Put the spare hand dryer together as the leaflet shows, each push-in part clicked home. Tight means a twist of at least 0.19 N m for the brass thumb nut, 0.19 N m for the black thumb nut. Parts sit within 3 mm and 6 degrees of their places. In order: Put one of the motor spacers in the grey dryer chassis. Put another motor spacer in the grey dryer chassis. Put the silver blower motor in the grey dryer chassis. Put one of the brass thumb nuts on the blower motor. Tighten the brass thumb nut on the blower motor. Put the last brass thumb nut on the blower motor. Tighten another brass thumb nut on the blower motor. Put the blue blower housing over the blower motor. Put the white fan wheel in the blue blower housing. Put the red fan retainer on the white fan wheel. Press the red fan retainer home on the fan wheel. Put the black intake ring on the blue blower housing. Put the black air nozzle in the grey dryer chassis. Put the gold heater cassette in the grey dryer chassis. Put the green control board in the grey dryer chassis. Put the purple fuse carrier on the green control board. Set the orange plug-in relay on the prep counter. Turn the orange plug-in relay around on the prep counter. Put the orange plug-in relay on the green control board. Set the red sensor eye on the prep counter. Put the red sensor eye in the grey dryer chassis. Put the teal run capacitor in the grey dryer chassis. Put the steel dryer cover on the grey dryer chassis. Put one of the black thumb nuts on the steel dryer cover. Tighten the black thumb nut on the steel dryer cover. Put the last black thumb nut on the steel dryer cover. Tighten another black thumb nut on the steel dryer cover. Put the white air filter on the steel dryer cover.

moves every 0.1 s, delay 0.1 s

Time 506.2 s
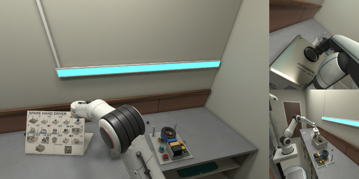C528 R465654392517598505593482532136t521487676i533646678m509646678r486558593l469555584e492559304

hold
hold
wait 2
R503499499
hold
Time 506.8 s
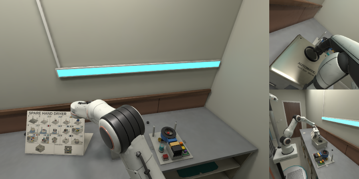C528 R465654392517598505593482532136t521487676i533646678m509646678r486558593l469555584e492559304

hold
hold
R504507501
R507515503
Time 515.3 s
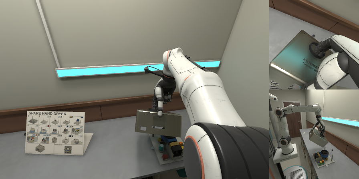C528 R533600374489590458505542591114t522497677i533633679m509633678r486561580l469559572e531539269

R528496493515491504500
R533496493517492503500
R534496494518493501500
R533496495518495498500
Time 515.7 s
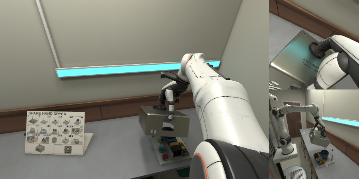C528 R545600373488596475490524597114t522497677i533633679m509633678r486561580l469559572e529539260

R533497495519497496500
R532503495519498495500
R531511495518498495500
R525526496515498496500
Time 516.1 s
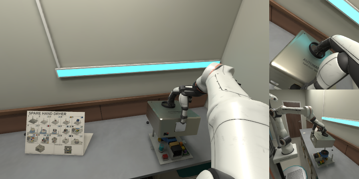C528 R560601373493600501484498599114t522497677i533633679m509633678r486561580l469559572e523541251

R518540498511499498500
R509547498506499499500
R502545499
R499535499
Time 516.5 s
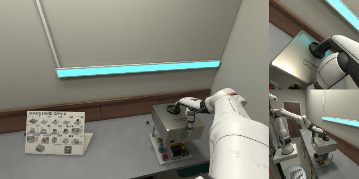C528 R569620373497599516481483597114t522497677i533632679m509632678r486561580l469559572e521541252

R498522499
R498509500i500476500
hold
hold
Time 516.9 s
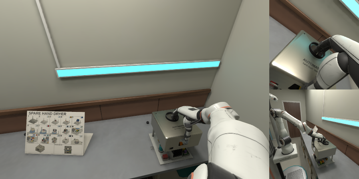C528 R568630373497599516481484597114t522497677i533632679m509632678r486561580l469559572e522540253

hold
hold
hold
R498496500503500501500
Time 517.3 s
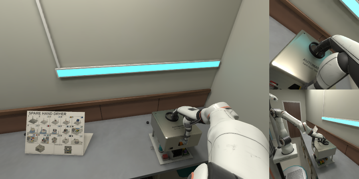C528 R568630373498599516481484597114t522496677i533632678m509632678r486561580l469559572e522540253

hold
R499497500
R500497500
hold
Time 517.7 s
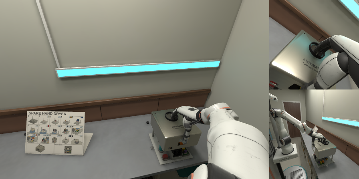C528 R568630373497599517481483597114t522496677i533632678m509632678r486561580l469559572e522541253

hold
R499502501
R498509502503501499500
R498517502
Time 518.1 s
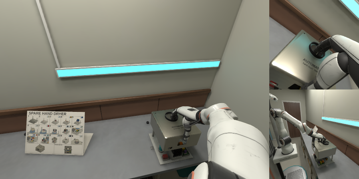C528 R568632374498598518482482597114t522496677i533632678m509632678r486561580l469559572e522540253

R499522500
R500523499
R500520498
R500516498
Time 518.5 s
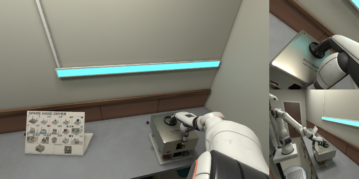C528 R568643374498598518482482597114t522496677i533632678m509632678r486561580l469559572e525540257

R500513499
R499515499
R499519499
R499521499
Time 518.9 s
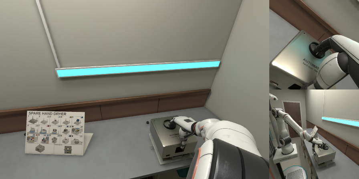C528 R568650374498598518482482597114t522496677i533632678m509632678r486561580l469559572e527540260

R500519499
R500510499
hold
R499496499
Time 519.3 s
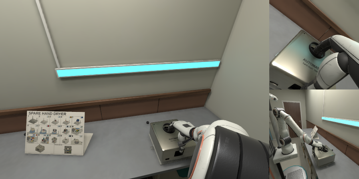C528 R568658374498598518482482597114t522496677i533632678m509632678r486561580l469559572e531539265

hold
hold
R499497501
R499499502502500500500
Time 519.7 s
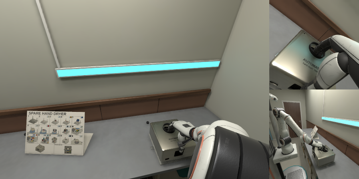C528 R567658374498598518482482597114t522496677i533632678m509632678r486561580l469559572e531539265

R499500502
R500501500
R500502500
R500505500
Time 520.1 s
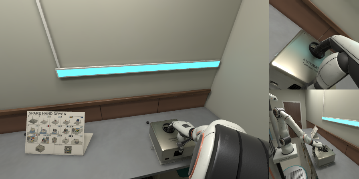C528 R567659375498598519482481597114t522496677i533632678m510632678r486561580l469559572e531539266

R500507500501500500500t503553498m498475498
R499509500
R499505501
hold
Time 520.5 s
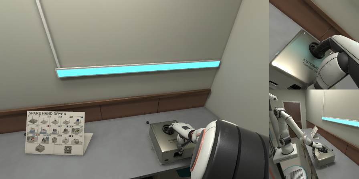C528 R567663375498598519482481596114t522495677i533631678m509631678r486561580l469559572e533539268

hold
R500495500
R501494499
R501496499
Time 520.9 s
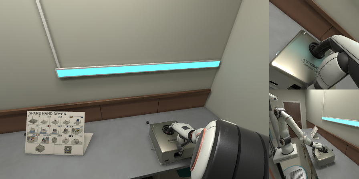C528 R567663375499598519481481596114t522495677i533631678m509631678r486561580l469559572e533539268

R500498499
hold
hold
hold
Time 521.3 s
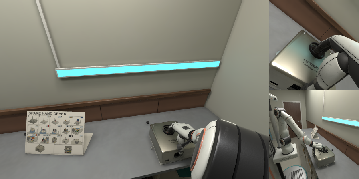C528 R568663375499598519482481596114t522495677i533631678m509631678r486561580l469559572e533539268

hold
R500497499
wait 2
R501496498
R501495498
R500496498
R500498499
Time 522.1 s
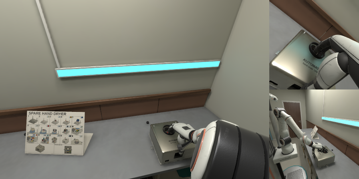C528 R568662374499598519482481597114t522496677i533631678m509631678r486561580l469559572e533539267

hold
hold
hold
R499500500500500500500t501527502i500489501m499487499
Rt499500500i500499500m500499500
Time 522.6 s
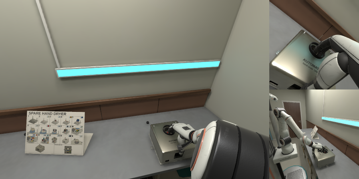C528 R568663374499598519482481597115t522495677i533631678m509632678r486561580l469559572e533539268

R500499499t500499500i500501500m500501500
Rt500499500i500501500m500502500
Rt500499500i500502500m500502500
Rt500498500i500502500m500502500
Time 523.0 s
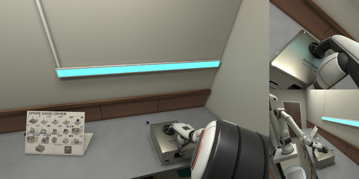C528 R568663374499598519482481597120t522492677i533634678m509634678r486561580l469559572e533539268

Rt500495499i500508500m500509500r500500504l501498504
Ri501508500r500499506l500498504
Rt499499500r500495507l501498508
Rt499501501r500498507l501498506
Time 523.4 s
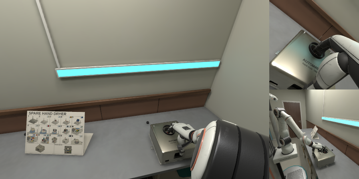C528 R568663374499598519482481596133t522488676i534643678m509643678r486558586l469557577e533539268

Rr500501505l500500504
Rr500501505l500500502
Rl500500503
hold
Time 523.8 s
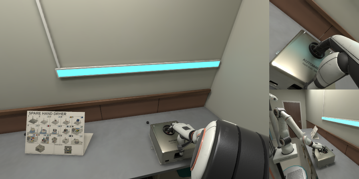C528 R568663374499598519482481596132t521490677i534643678m509643678r486558592l469556582e533539268

Rr500499501l501500502
R500496500
R500491500
R500483500
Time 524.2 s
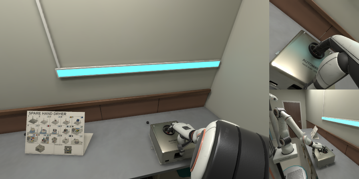C528 R568661374499598519482481596132t521490677i534643678m509643678r486557594l470556585e532539267

R500477499
R500477499
R500481500
R500488501
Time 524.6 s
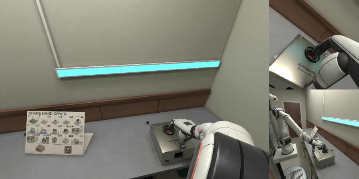C528 R568652374499598519482481596132t521490677i534643678m509643678r486557594l470556585e528539261

hold
hold
hold
hold
R500492500t500505500i500495500m500495500
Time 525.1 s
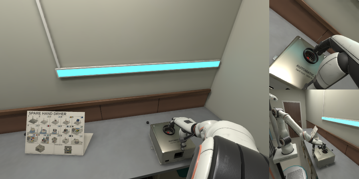C528 R568651374499598519482481597132t521490677i534643678m509643678r486557594l470556585e528539261

R499485502t500511500i500489500m500489500
R494484510499499500500t500511500i500489500m500489500
R488488520498497500500t500510500i500490500m500488500
R484494528498496499500t500511500i500490500m500488500
